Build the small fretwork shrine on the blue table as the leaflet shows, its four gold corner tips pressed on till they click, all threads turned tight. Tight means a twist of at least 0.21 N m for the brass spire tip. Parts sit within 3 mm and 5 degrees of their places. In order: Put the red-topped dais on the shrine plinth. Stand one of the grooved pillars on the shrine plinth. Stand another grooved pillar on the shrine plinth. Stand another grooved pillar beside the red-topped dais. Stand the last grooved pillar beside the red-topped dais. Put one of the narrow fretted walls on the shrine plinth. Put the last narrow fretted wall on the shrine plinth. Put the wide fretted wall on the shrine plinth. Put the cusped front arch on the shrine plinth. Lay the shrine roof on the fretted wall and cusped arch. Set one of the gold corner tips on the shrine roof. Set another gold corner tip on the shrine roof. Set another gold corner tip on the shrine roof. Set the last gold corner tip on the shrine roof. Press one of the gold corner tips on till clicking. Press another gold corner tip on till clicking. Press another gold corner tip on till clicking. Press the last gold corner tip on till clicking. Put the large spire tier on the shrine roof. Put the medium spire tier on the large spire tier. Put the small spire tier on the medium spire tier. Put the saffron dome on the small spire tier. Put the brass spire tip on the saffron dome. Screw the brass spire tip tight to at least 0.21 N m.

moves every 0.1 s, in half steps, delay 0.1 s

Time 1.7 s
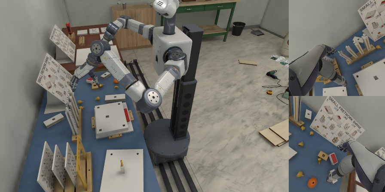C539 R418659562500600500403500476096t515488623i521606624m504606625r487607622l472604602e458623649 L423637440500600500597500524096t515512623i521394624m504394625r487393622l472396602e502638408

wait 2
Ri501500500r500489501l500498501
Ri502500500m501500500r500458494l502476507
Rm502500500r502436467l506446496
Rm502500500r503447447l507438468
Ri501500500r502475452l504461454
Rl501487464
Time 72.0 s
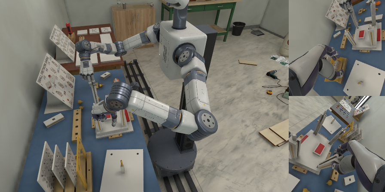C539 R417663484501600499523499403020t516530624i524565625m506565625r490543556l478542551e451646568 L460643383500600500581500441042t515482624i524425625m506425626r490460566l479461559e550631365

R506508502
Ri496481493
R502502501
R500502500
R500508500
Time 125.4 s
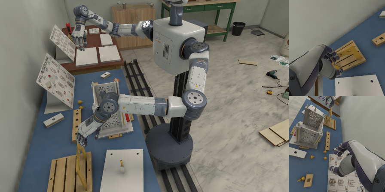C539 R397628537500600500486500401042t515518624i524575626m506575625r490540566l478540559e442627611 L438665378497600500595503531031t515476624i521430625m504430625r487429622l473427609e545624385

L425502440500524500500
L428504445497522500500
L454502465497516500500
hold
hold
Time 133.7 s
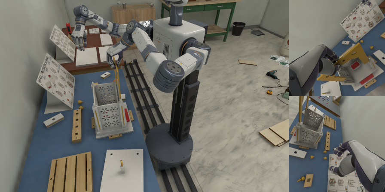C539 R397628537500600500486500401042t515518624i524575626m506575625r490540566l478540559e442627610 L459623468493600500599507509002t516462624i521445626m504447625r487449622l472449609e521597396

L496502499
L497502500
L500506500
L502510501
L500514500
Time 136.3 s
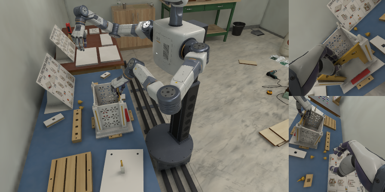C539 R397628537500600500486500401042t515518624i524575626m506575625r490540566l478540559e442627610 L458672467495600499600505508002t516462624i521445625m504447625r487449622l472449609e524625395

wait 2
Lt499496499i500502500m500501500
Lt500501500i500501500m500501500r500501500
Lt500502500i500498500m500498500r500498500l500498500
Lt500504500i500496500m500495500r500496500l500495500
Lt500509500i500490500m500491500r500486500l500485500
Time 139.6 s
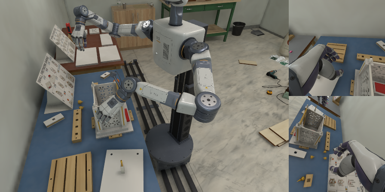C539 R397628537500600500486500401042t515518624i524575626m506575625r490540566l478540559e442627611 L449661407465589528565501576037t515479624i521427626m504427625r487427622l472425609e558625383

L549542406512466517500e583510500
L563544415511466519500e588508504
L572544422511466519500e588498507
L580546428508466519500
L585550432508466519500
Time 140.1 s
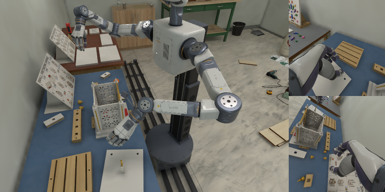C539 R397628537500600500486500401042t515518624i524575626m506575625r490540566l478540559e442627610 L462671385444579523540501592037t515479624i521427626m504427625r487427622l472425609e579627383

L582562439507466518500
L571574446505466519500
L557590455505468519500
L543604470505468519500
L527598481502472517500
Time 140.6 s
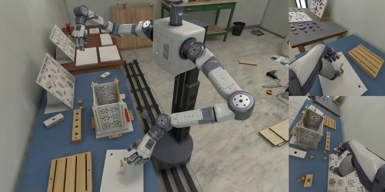C539 R397628537500600500486500401042t515518624i524575626m506575625r490540566l478540559e442627611 L480689370427568509512500599037t515479624i521427626m504427625r487427622l472425609e595628387

L514582491500480513500
L505552496500488507500
L503526500
hold
hold
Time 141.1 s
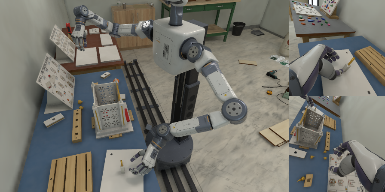C539 R397628537500600500486500401042t515518624i524575626m506575625r490540566l478540559e442627610 L483704368421562500499500600037t515479624i521427626m504427625r487427622l472425609e593638390

hold
L484504501500498500500t500497500i500502500r500503500l500503500
L469510501t500491499i500505499m500501500e481534508
L453518502t500497499i500502499m500500501e474558518
L450526500t500492499i500504499m500502500r500505500l500505500e467560520
L457526500500500503500t500493500i500509500m500510500r500511500l500511500e466544514
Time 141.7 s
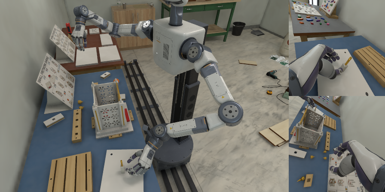C539 R397628537500600500486500401042t515518624i524575626m506575625r490540566l478540559e442627610 L477705368421562499499500600029t515473624i521431625m504427625r487430622l472427609e590645392

L470520500t500492501i500509501m500512500r500512500l500512500e473526509
Lt500501501i500509501m500512500r500506500l501505500
L496504499t500500499i500498500m500498500r500499499
Lt501493497i500500498m500496499
Lt501485495i499503497m500497498r500498500
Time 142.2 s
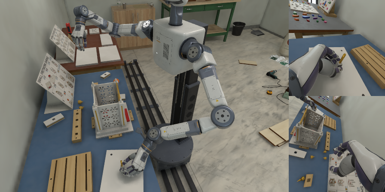C539 R397628537500600500486500401042t515518624i524575626m506575625r490540566l478540559e442627611 L471710368421561499499500600015t515470624i521440626m504439625r487440622l473437609e585651394

Lt501485495m500501498
Lt501487496i500508498m500504499r500502500l500501500
hold
Lt501489497
Li499510497m500503499r500501500l500501500
Lt501488496m500503499r500501500l500502500
Lt501487496r500502500
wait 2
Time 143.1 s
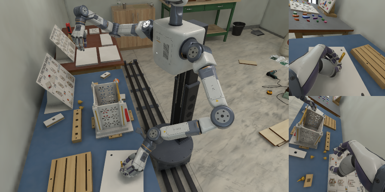C539 R397628537500600500486500401042t515518624i524575626m506575625r490540566l478540559e442627611 L471710368421561499499500600011t515464623i521438625m504437624r487441621l473439609e585651394

L500480500
L500456500
L498430499t502487495i500511497m500504499
L500424500
L502444501
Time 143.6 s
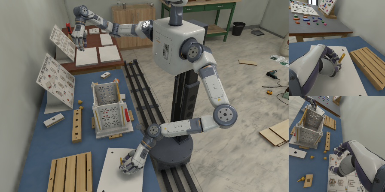C539 R397628537500600500486500401042t515518624i524575626m506575625r490540566l478540559e442627611 L471701368421561499498500600011t514464623i521438625m504436625r487442621l473440609e586648392

Lt504486495m501506498r500501500l500501500
L500496500
hold
L500498500
B499498502
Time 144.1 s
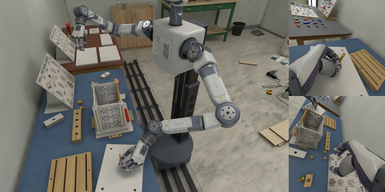C539 R397628537500600500486500401042t515518624i524575626m506575625r490540566l478540559e442627611 L470696368421561499499500600011t515464623i521439625m504437625r487443621l473440609e587645391

B497491509
B494482520
B491472532
B487462542
B483454550
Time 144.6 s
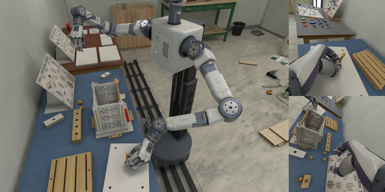C539 R394628534500600500493500400042t515518624i524575626m506575625r490540566l478540559e435627611 L479696371421561494492500600011t515464623i521439625m505437625r487443621l473440609e593645400

B479449556
B474445562
Lt504486495 B470443566
B466442568
B463444568
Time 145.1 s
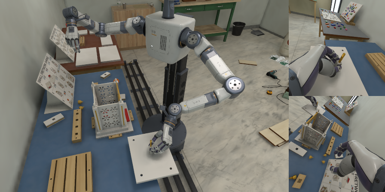C539 R390628530500600500516500401042t515518624i524575626m506575625r490540566l478540559e413627614 L509696391424561476469500595011t515464623i521439625m505437625r487443621l473440609e612645442

B461447566
B461452563
B463458558
B466465551
B469472543
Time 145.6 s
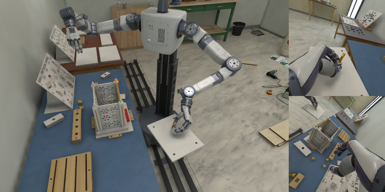C539 R393628528500600500539500408042t515518624i524575626m506575625r490540566l478540559e395627614 L542696420432561459448500585011t515464623i521439625m505438625r487443621l473440609e630645494

B475479534
B483486524
B491493512
hold
hold
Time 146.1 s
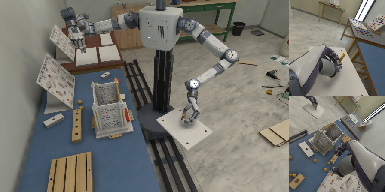C539 R397628528500600500547500412042t515518624i524575626m506575625r490540566l478540559e390627613 L555696435436561453440500580011t515464623i521439625m505438625r487443621l473440609e637645521

hold
hold
hold
hold
hold
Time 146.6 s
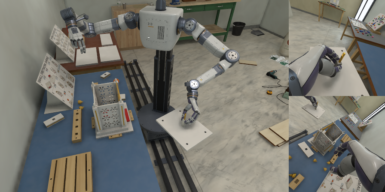C539 R397628528500600500547500412042t515518624i524575626m506575625r490540566l478540559e390627613 L555696434436561453440500580011t515464623i521439625m505438625r487443621l473440609e636645520

hold
hold
Lt504486496m499505498
hold
L501486502
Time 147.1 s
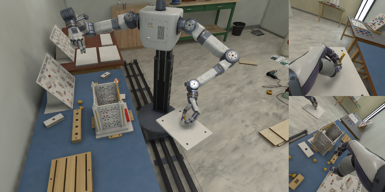C539 R397628528500600500547500412042t515518624i524575626m506575625r490540566l478540559e390627613 L555696434436561453440500580011t516465623i521439625m504438625r487443621l473440609e636645521

L498466501500502500500
L496434501500504500500t504485495i500512496m501505498r500501500l500501500
L490406503500506500500
L485390505500508500500
L473390508500510500500e509456487
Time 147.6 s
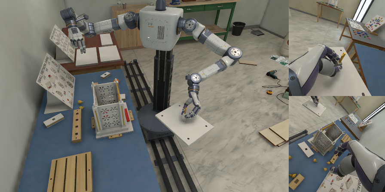C539 R397628527500600500547500412042t515518624i524575626m506575625r490540566l478540559e390627613 L554682434435561455442500582011t516465624i522439625m504438624r487443621l473441609e639640520

L463392509500510500500e499466482
L453398512500508500500e491476478
L442404515500508500500e478486469
L430412519500510500500
L419422522500510500500
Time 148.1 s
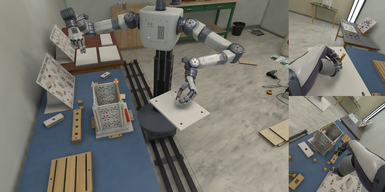C539 R397628528500600500547500412042t515518624i524575626m506575625r490540566l478540559e390627613 L543657437432561460449500586011t517465624i522439625m504439624r487444621l473441609e638632515

L411432525500510500500
L406444526500510500500
L402454527500510500500t502484494
L398464529498508501500e419512451
L396472529499508502500
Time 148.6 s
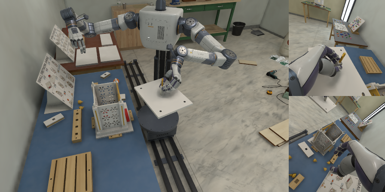C539 R397628528500600500547500412042t515518624i524575626m506575625r490540566l478540559e390627613 L519642444429562466456499590011t516465624i522439625m504439624r487444621l473441609e622636503

L394476530501508502500
L394482530500508500500
L392484530500508500500e401504469
L392484530500508500500e400496474
L392482530500508500500e402494479
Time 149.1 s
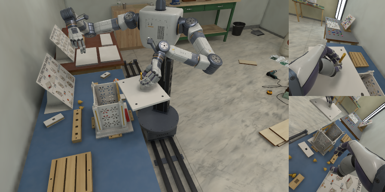C539 R397628527500600500547500412042t515518624i524575626m506575625r490540566l478540559e390627613 L492638451427561471463499593011t516465624i522439625m504438624r487444621l473441609e598638493

L394482530500508500500e400494486
L394482530500508500500e400492493
L394484530500508500500e401484496
L394484530498508501500e402484502
L394482530498506501500e402482509
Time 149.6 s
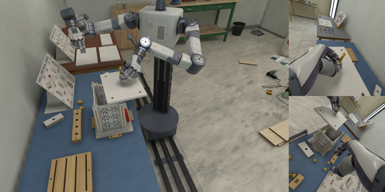C539 R397628528500600500547500412042t515518624i524575626m506575625r490540566l478540559e390627613 L465634458425562476469499595011t516465624i522439625m504438625r487444621l473441609e572636490

L398496531501508502500e410490514
L406522528501508502500e425502521
L431548521500506500500e449514519
L464554511500504500500
L489544503
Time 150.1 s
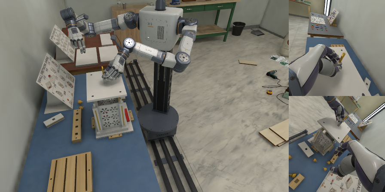C539 R396628528500600500547500412042t515518624i524575626m506575625r490540566l478540559e390627613 L442639464424562481475499597011t516465624i522439625m504438625r487444621l473441609e552635493

L500522500
hold
hold
hold
L504502501
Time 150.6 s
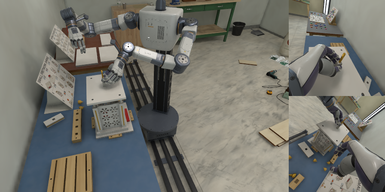C539 R397628528500600500547500412042t515518624i524575626m506575625r490540566l478540559e390627613 L441643464423561481476499597011t516465624i522439625m504438625r487444621l473441609e551638494

L508506498501500502500
L508506498
hold
L501502502
L501506502
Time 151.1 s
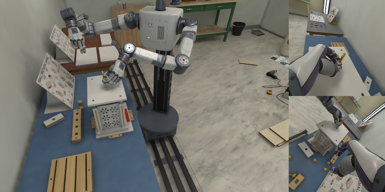C539 R397628527500600500547500412042t515518624i524575626m506575625r490540566l478540559e390627613 L442645464423561481476499597011t516465624i522439625m504438625r487444621l473441609e552639494

L501514502
L500518500
L500518500
L501512502
L502504501
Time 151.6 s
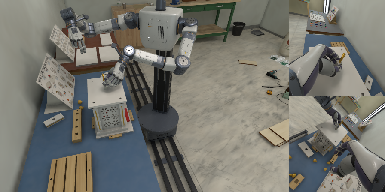C539 R397628528500600500547500412042t515518624i524575626m506575625r490540566l478540559e390627613 L442649464423561482476498597011t516465624i522439625m504438625r487444621l473441609e553641495

L502500501
hold
hold
L500506500
L500514500
L501518502e504504501
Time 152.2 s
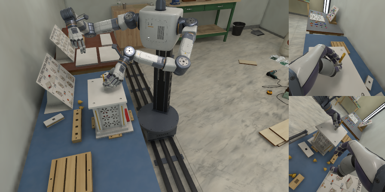C539 R397628528500600500547500412042t515518624i524575626m506575625r490540566l478540559e390627613 L442650464423561481475499597011t516465624i522439625m504438625r487444621l473441609e553642496

L501516502e504504501
L502510501e504502499
hold
hold
L500500500
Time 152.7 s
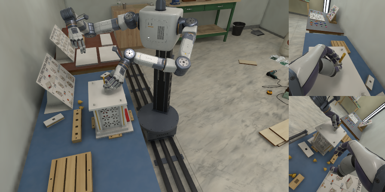C539 R397628528500600500547500412042t515518624i524575626m506575625r490540566l478540559e390627613 L442653464423561481476499597011t516465624i522439625m504438625r487444621l473441609e554643496

hold
Rt500499500i500502500m500499500
Rt500493501i498509501m499491497
Rt500482501i496520501m499475479
Rt500475500i493525499m500469459
Rt500476498i494520498m500478458
Ri495512497m501492474
